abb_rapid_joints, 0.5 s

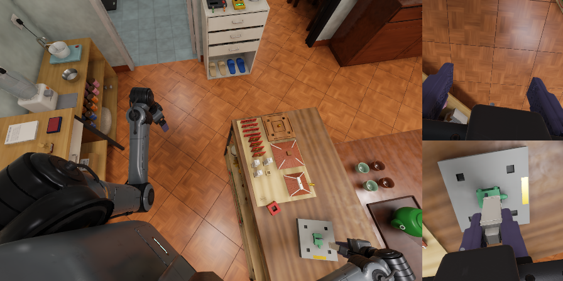R joints 9 5 29 84 5 -95 17, 429 -479 957, 0 0 -100, -79 -61 0, 23. L joints -1 -4 43 111 -7 -108 -36, 320 480 1028, 0 0 -100, 0 -100 0, 94. Torso joints 655. Base. Head 41 69. Camera 202 37 1762, 27 24 -93, 65 -76 0
T_ROB_R: MoveAbsJ [9.0,5.4,29.4,83.8,5.1,-94.5,17.2], vmax, fine, tool0;
T_ROB_R: g_MoveTo 22.7;
T_ROB_L: MoveAbsJ [-0.9,-4.0,42.9,110.8,-7.4,-107.6,-36.0], vmax, fine, tool0;
T_ROB_L: g_MoveTo 94.0;
Set_torso [655.2];
Set_base [0.0,0.0,0.0];
Set_head [40.8,68.8];

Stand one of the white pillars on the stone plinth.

T_ROB_R: MoveAbsJ [11.1,7.8,35.8,72.7,3.6,-85.9,13.6], vmax, fine, tool0;
T_ROB_R: g_MoveTo 0.0;
T_ROB_L: MoveAbsJ [-1.0,-4.0,42.8,110.8,-7.4,-107.6,-35.9], vmax, fine, tool0;
Set_base [0.0,-0.1,0.0];
